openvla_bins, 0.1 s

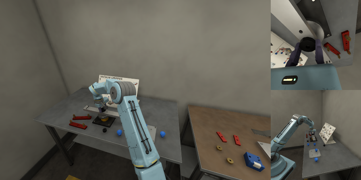R -269 163 822, 0 87 49, -54 42 -73, 40. Base. Camera 664, 0 -87 -50

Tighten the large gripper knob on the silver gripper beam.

127 126 131 128 166 149 3 128 128 128
